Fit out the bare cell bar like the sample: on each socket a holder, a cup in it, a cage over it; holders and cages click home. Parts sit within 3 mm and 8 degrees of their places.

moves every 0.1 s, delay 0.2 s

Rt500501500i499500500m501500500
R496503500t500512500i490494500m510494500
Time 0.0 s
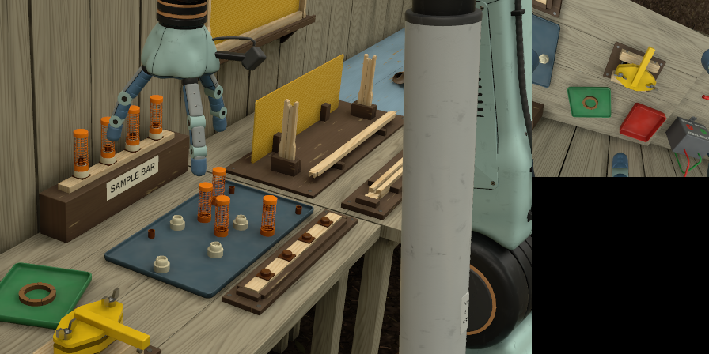C525 R475614508500600500439500421142t500418647i571541647m429541647e541527456

R491506500
R484510501t500510499i491495499m509495499
R479514502500501500500t500507499i491495499m509495499
R479515502t500506500i490495500m510495500
R483512501t500505500i490494500m510494500
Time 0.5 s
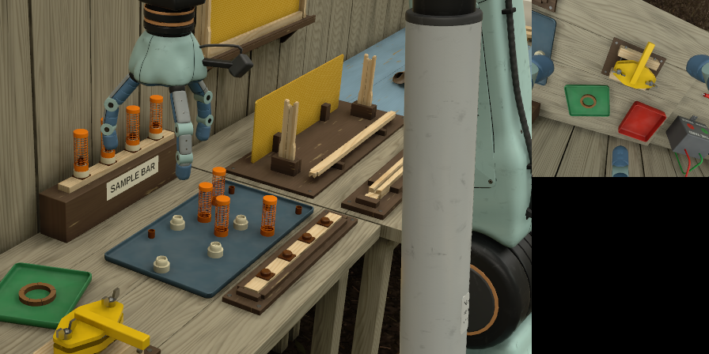C525 R470617507500600500438500421121t500431647i559534647m441534647e538528457

R490506500t500506500i489494500m511494500
R497502500t500507500i490494500m510494500
R500500500t500508500i490494500m510494500
Rt500509500i490494500m510494500
Rt500509500i490494500m510494500
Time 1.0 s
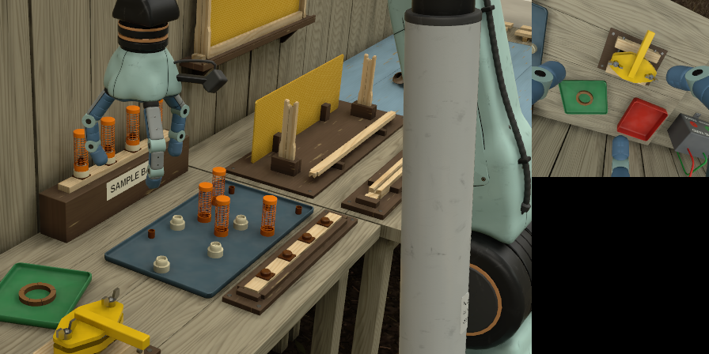C525 R464622507500600500438500422091t500441646i544525647m456525647e533530461

Rt500509500i490494500m510494500
Rt500511500i490494500m510494500
Rt500512500i490494500m510494500
Rt500512500i491495500m509495500 B501498499
Rt500512500i495497500m505497500 B504494497
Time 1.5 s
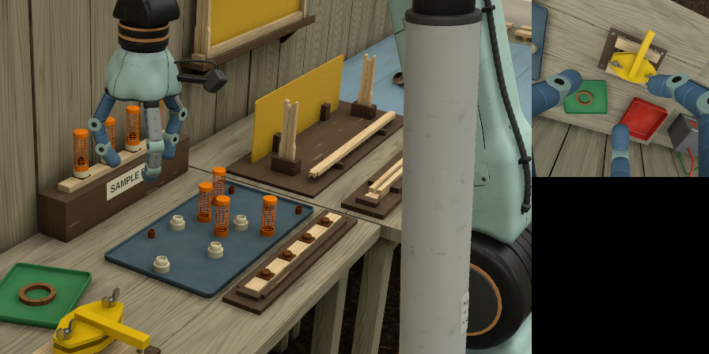C525 R464622507500600500438500422058t500457647i529517647m471517647e533530461

Rt500512500i497498500m503498500 B507488494
Rt500507498i490494496m510494496 B510483491
Rt500502500i499499500m501499500 B513478488
Rt500508497i491495496m509495496 B516474486
Rt500519492i480488488m520488488 B518470484
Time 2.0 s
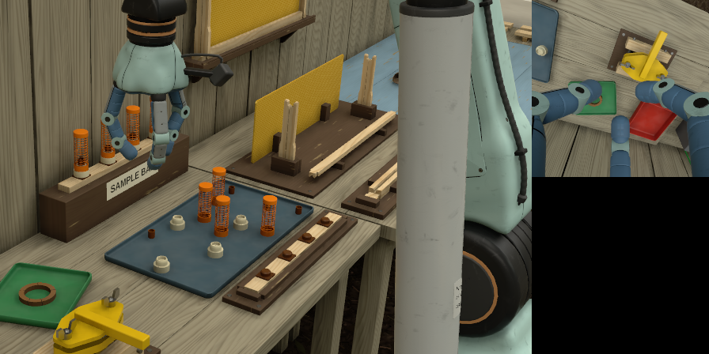C525 R466622515500600500436500423031t500473646i518511645m482511645e534530466

Rt500499501i501501501m499501501 B519467483
Rt500494504i510506505m490506505 B520465482
B521464481
B522464480
B522463480
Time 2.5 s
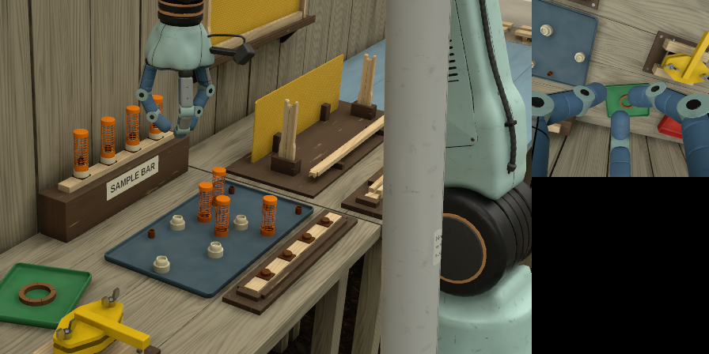C525 R474622540500600500432500427026t500476646i517510645m483510645e538530486

B521464481
B520466482
B518469483
B516472485
B514476488
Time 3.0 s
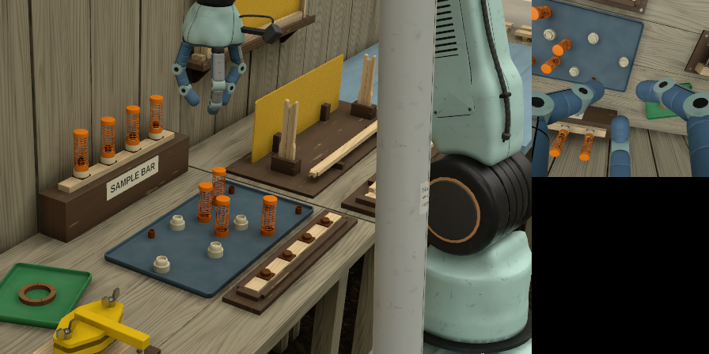C525 R485622568500600500426500432034t500475647i521512647m479512647e544530510

B512480489
B510484492
B507490494
B503495497
hold
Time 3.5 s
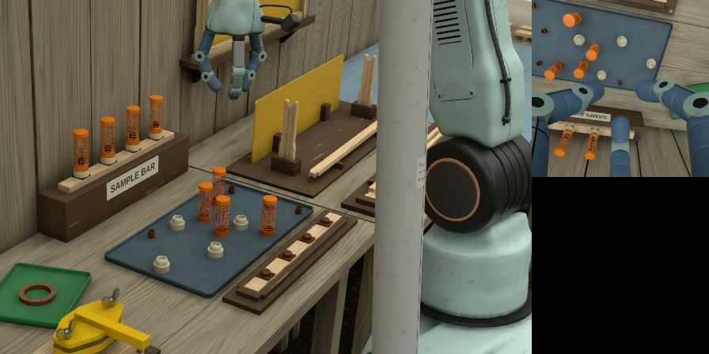C525 R492622584500600500424500435034t500475647i521512647m479512647e549530524

hold
hold
hold
hold
hold
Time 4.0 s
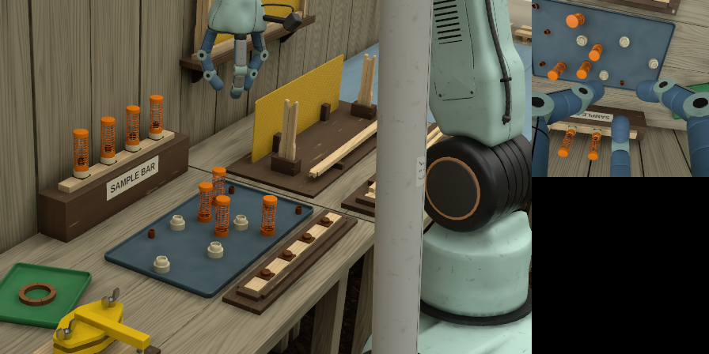C525 R492622585500600500424500436034t500475647i521512647m479512647e550530526

R496507497t500499500i502501500m498501500
R493516495t500494500i505503500m495503500
R494529496500499500500
R496541497
R498549499
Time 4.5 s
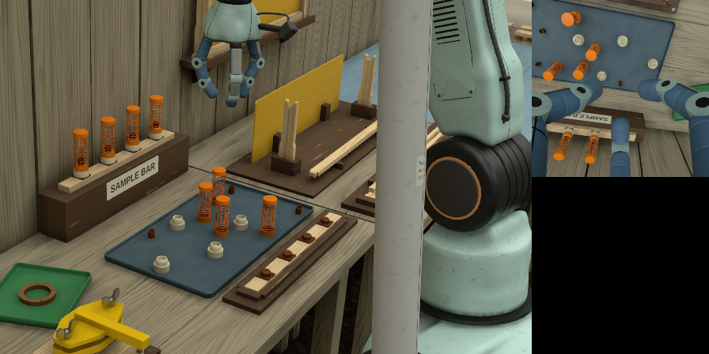C525 R490626584500600500424500436040t500472647i524514647m476514647e549530527

R499553500500499500500
R499555500
R499554500500499501500
R500553499501499501500
R500553500
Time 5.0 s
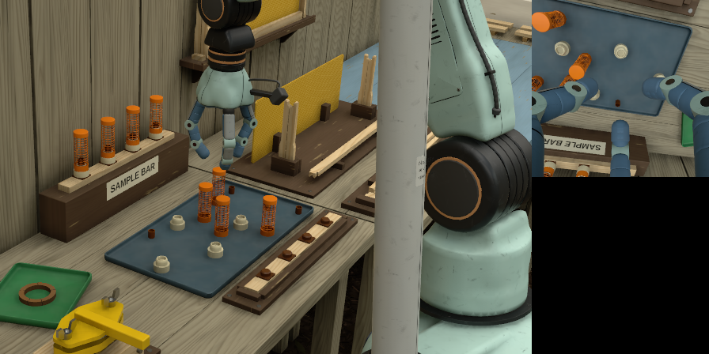C525 R489654583501600499425500434045t500469647i526515647m474515647e540536535

R500550500500499500500
R500545500500499500500
R500534500
R500524499
R500512499
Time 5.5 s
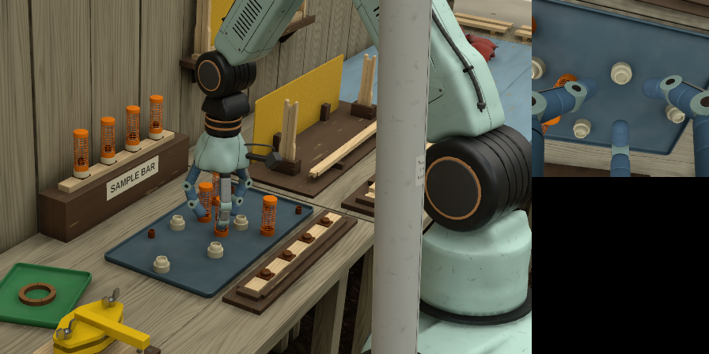C525 R489681583501600500426500433045t500469647i526515647m474515647e528547546

hold
R500500500
hold
R500502500t500506500i495497500m505497500
R500513500
R501524500t500506500i495497500m505497500
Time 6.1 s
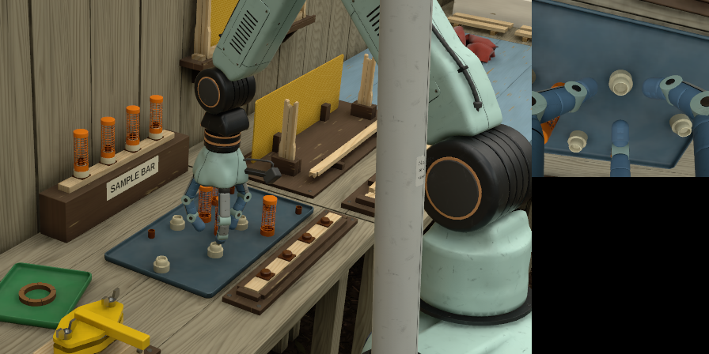C525 R489685583500600500426500433045t500469647i526515647m474515647e525550549

R500523500t500506500i495497500m505497500
R500515500t500506500i495497500m505497500
R500508500t500506500i495497500m505497500
Rt500506500i495497500m505497500
R500501500t500502499i497499499m502499499
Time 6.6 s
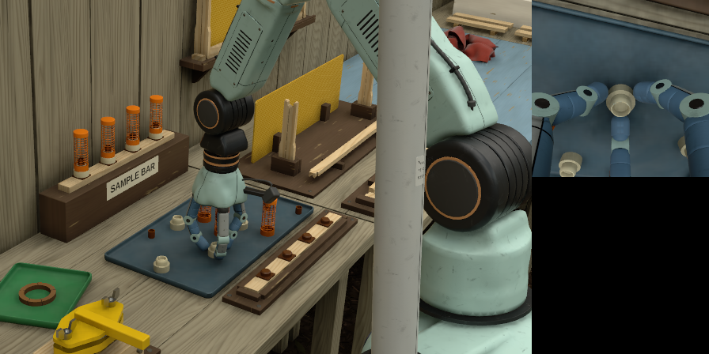C525 R489695583500600500426500433026t500480647i518511647m482511647e521556553

Rt500505497i493496496m506496496
Rt500508496i489493494m511494494
R500499500t500509496i488493494m512494494
R501491500500499500500i489493494
R503481499500498500500
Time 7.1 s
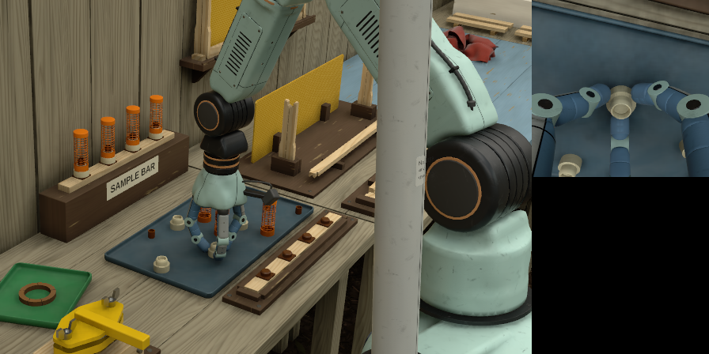C525 R489695583500600500426500433022t500482647i517510647m483509646e521556553

R510472498500497500500
R520469496500496500500
R533476494500494500500
R543487492500494500500
R544495492500495500500
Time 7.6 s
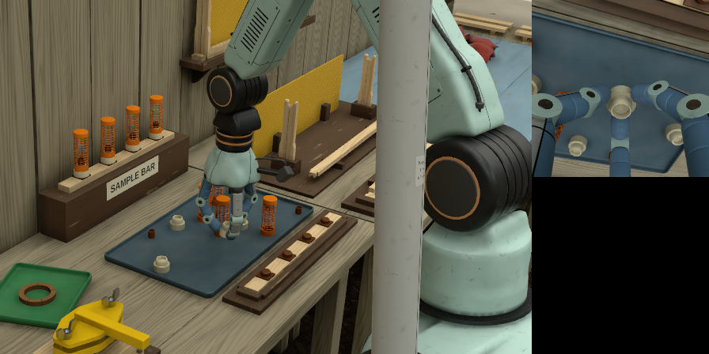C525 R496683581500600500430500429022t500482647i517510646m483509646e528548548

R540499493500495499500
R530502494499496499500
R520503496
R510502499500499499500
hold
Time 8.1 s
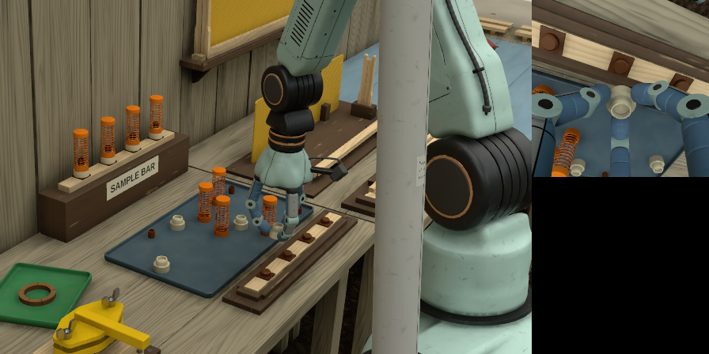C525 R516681577499600500436499423022t500482647i517510646m483509646e539541545

hold
hold
R504508499
R507516499501500499500
R506515499
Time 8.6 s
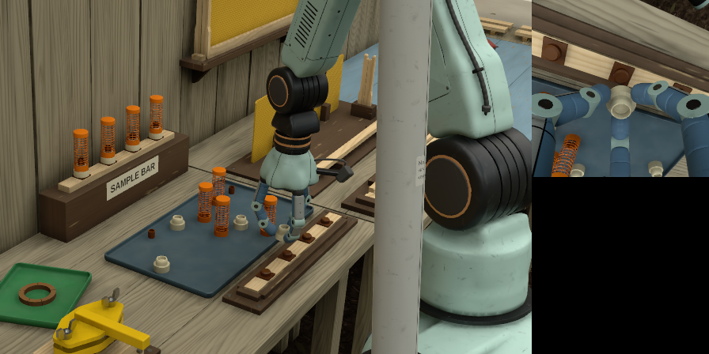C525 R517682577500600500437500423022t500482647i517510646m483509646e540540545

R502510500
R500507500
R500505500
hold
hold
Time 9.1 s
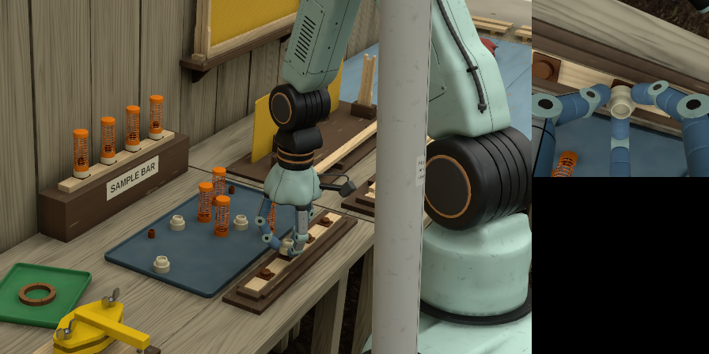C525 R519688576501600501437501423022t500482647i517510646m483509646e537544549

hold
Rt500504498i494497498m506498498
Rt500501500i499500500m501500500
Rt500498500i502501500m498501500
Rt500496500i503502500m496502500
Rt500495500i504502500
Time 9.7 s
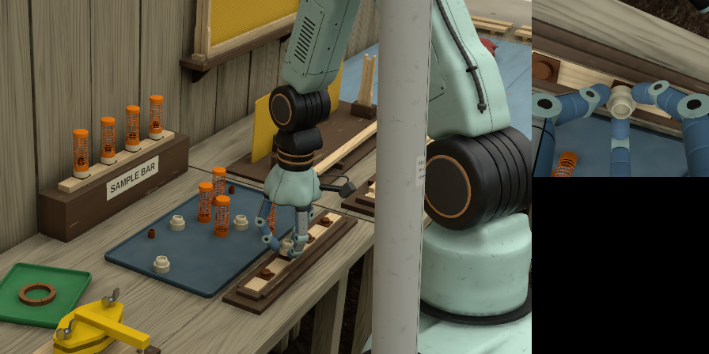C525 R519688576501600501437501423024t500481647i518510647m483510647e537544549

hold
hold
Rt500499500m499501500
R500495500
R500487500
R501483500
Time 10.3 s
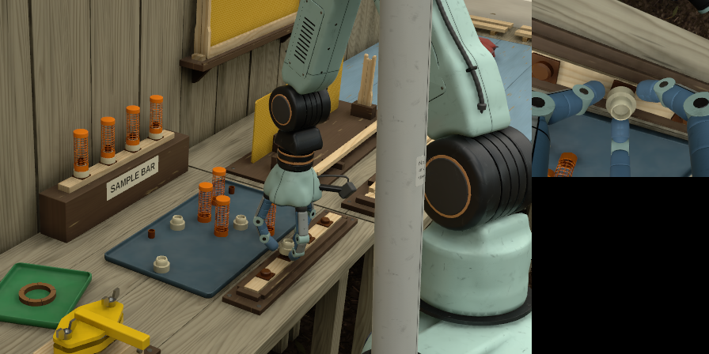C525 R519688576501600501437501423033t500476647i522512647m479512647e537544549

R501484499499500501500
R501489499
R501495500
R500499500
hold
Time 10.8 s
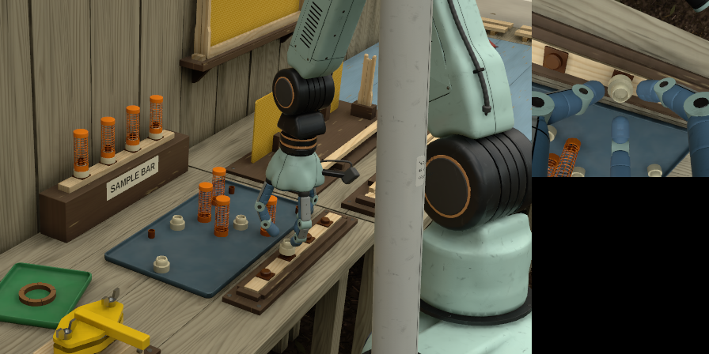C525 R520681576500600500437500422034t500475647i522512647m478512647e541540544

hold
Rt500506500i495497500m504498500
R500501501
Rt500506500i495497500m504497500
R500501500t500506500i495497500m504497500
R500501500t500506500i495497500m504497500
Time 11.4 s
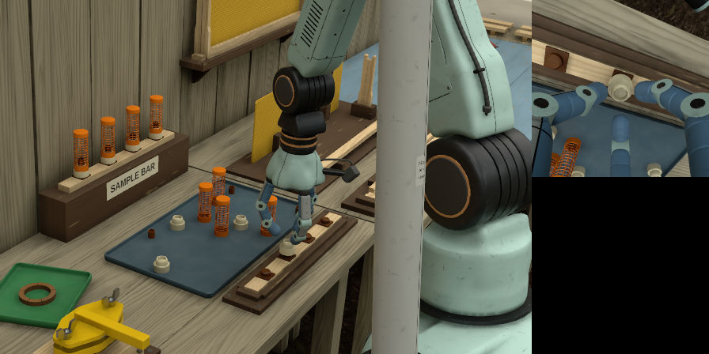C525 R520681576500600500437500423027t500480647i519511647m481511647e541540544

R500501500t500506500i495497500m505498500
Rt500506500i495497500m505498500
R500501500t500506500i495497500m505498500
Rt500506500i494497500m505497500
Rt500505500i494497500m505497500
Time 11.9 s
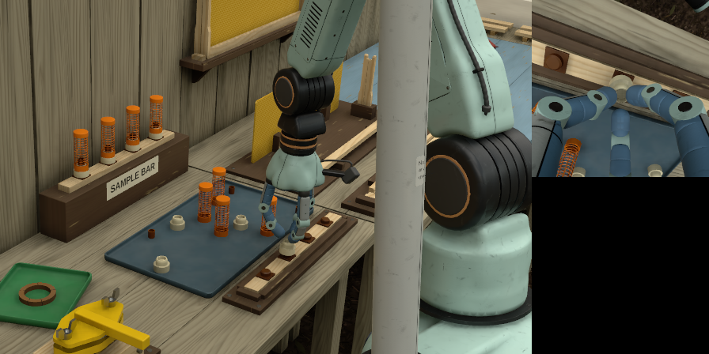C525 R520682576500600500437500423011t500489647i512507647m487508647e540540545

R500501500i494497499m505497499
Ri496497499m505497500
R499503500t500504498i495496497m504498498
R499505500t500506497i493495496m505497497
R500508500
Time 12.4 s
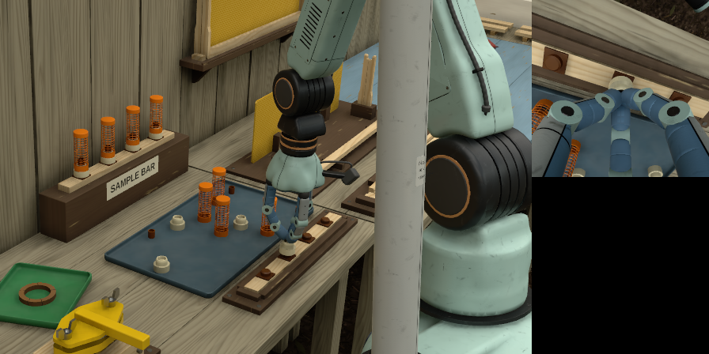C525 R520682576500600500437500423000t500493648i507505648m492505648e540540545

R500511500i493496496m505497497
R500515501t500509496i490494495m508495495
R500516501
R500515501
R499513501
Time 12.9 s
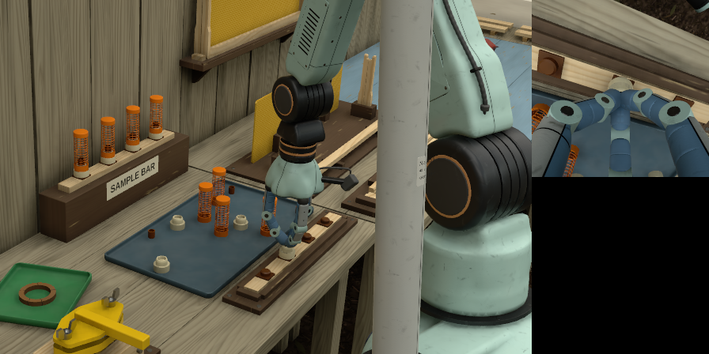C525 R520685576500600500437500423000t500494648i505504647m493504647e539542547

R499502501
R499492500
R500491500t500508496
Ri490493493m508495495
R500499500t500509495i489492493m509494495
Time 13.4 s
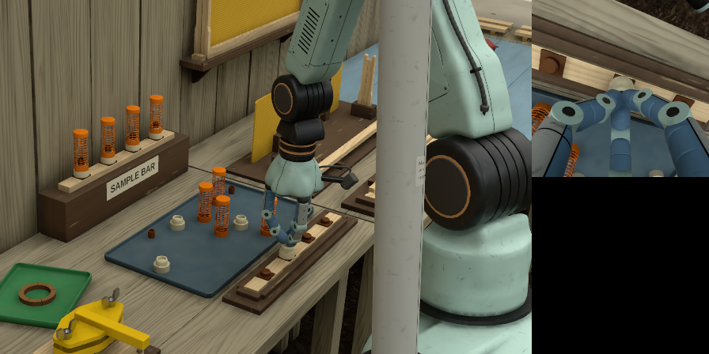C525 R519684576500600500437500423000t500494648i506505648m493504647e539541546

Rt500510495i488492492m510494494
Rt500511494i486491491m512493493
Rt500512493i486490490m513492492
Ri485490490m514492491
Rt500505497i493495496m506497497
Rt500504498i495496497m504498498
R496499499t500501498i497498497m502499498
R489498498500499500500t500490500i507504499m493504500
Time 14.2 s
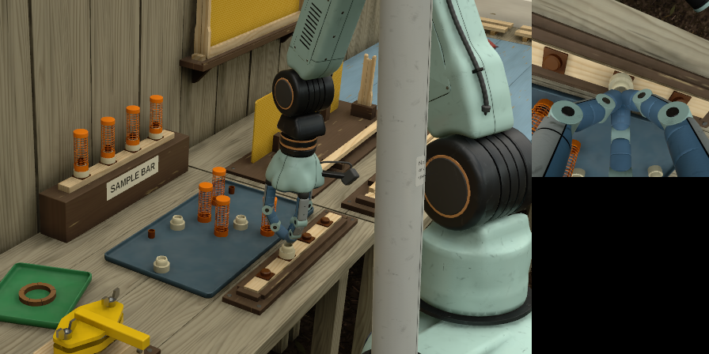C525 R520682576500600500437500423000t500494647i506504648m493504647e540540545

R478499496500498500500t500479499i517510499m484509500
R468500494500497500500t500477500i520511500m481511501
R461500492500497500500m486508500
R456500491500496501500
R454500491500496501500
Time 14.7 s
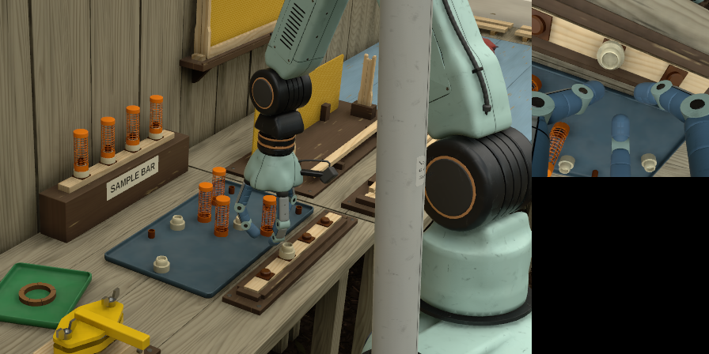C525 R509682575500600500439500421036t500473647i521513647m478513647e536541544

R455500491499496500500t500500499i501500500
R455500491500496500500t500501500
R455502491500497501500
R457504492500497501500
R460505493500497501500
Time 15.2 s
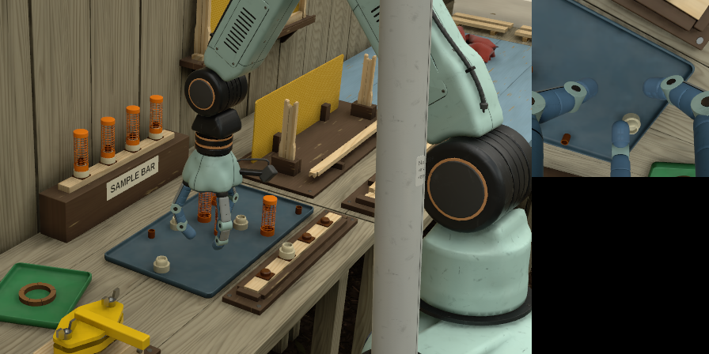C525 R484682571501600500445501416046t500469647i527516647m474516647e525546542

R469508494500497501500
R482512496
R492511499
hold
R500501500
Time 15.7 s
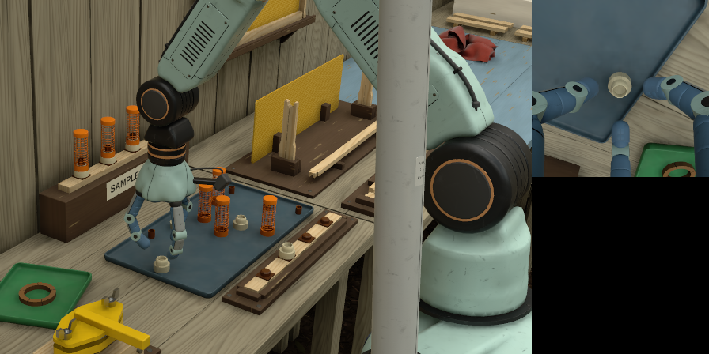C525 R468686568500600500449500414045t500470647i527516647m473516647e515554542

R501500500500499500500
R500500500
hold
R500505500t500506500i495497500m504497500
R500515501
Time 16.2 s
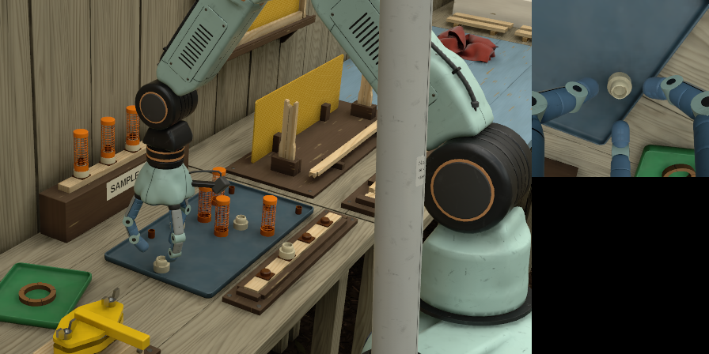C525 R467687568500600500449500414045t500470647i527516647m473516647e514555542

R500520501t500506500i495497500m504497500
R500517500t500506500i495497500m504498500
R500510500t500506500i495497500m504498500
R500505500t500506500i495497500m504498500
R500502500t500506500i495497500m504498500
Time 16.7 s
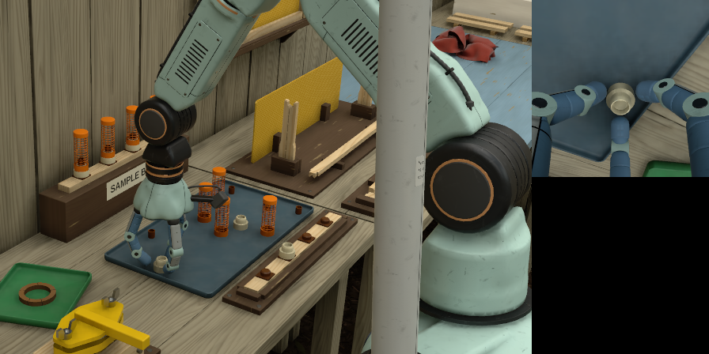C525 R467694568500600500449500414031t500478647i520512647m478512647e511559544

R500501500t500506500i495497500m504498500
Rt500503498i496497497m504498498
Rt500505496i492495495m508495496
R500496500t500508495i488493493m512493494
R501486500
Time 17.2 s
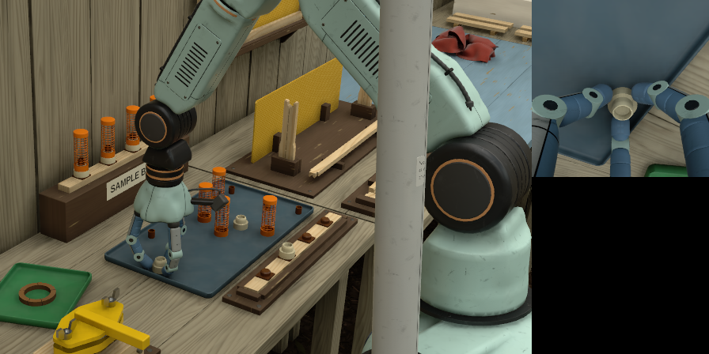C525 R467695568500600500449500414023t500483647i517510647m481511647e510560544

R508477498500499500500
R520474496500497500500
R532477494500496500500
R542484492500496500500
R548492492499496499500
